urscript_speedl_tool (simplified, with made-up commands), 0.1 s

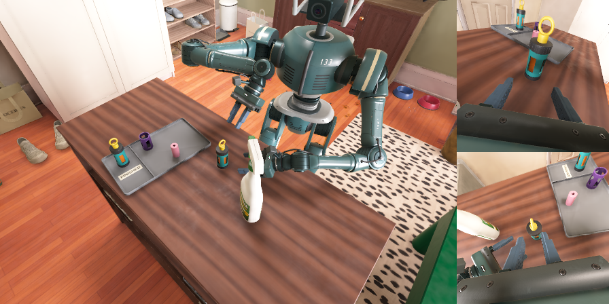R 20 612 689, -48 76 -44, -68 -1 74, 31. L 59 757 621, -89 37 28, 30 1 95, 73. Base. Camera 800, 0 75 67, 100 0 0

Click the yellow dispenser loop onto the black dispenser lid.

halt
